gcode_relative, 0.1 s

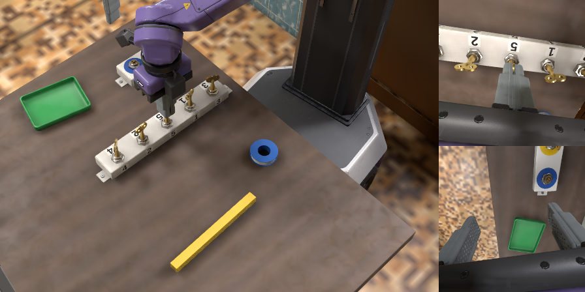R 536 -240 962, 0 0 -100, 0 100 0, 94. L 594 -8 877, 0 1 -100, -98 20 0, 2. Camera 1148 534 1870, -46 -34 -82, -62 78 2

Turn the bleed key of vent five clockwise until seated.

T2 G91 G1 X0.0 Y-0.1 Z0.0 A0.2 B-0.1 C-11.8 S6.7
